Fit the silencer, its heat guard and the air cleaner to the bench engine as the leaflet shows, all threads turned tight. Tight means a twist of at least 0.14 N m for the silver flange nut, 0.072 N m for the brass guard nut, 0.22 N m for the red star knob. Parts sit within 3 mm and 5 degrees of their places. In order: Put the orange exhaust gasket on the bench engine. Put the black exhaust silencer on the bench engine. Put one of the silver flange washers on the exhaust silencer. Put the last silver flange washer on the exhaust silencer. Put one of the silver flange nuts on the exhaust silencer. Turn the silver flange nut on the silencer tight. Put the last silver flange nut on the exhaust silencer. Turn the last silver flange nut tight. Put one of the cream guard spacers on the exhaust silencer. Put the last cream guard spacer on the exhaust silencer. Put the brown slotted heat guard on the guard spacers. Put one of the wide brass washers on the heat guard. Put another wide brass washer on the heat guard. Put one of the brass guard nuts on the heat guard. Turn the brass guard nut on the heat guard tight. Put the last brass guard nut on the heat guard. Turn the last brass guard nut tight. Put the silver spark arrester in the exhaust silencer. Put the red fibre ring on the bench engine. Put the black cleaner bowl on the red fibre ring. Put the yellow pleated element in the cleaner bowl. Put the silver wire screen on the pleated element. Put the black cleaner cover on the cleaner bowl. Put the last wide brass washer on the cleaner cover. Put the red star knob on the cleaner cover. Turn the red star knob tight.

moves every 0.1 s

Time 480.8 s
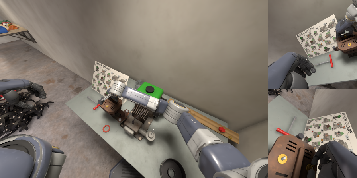C547 R467636348510599510429500570004t518532606i519560608m507543569r490540561l479540555e553600301 L400580303501600500475500403035t515478624i521428626m504428625r487427621l472426610e383593239 E505547

R501499499500453500500t500505500i500497500m499500505r500500505l500499505
R500499499500455500500t500503499i500498499l500499504
R500499499500456501500t500505498i500496498m500501502r500500502l500500502e503490505
R500499499500463501500t500505497i501494497m500500497r500500497l501501497
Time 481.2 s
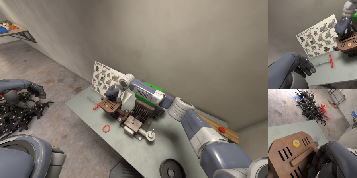C547 R467636348502599514401501511000t518536605i519558607m506543573r490540565l478539559e559597303 L400580303501600500475500403035t515478624i521428626m504428625r487427621l472426610e383593239 E505547

R501498500501475501500l501501497
R501499498500497501500t500506498i501494498m500500497r500500497
R501499499500521500500m500500497r500500497l500500498e507500500
R501500498500536500500t501507497i501494497m500500497l500500498e503511494
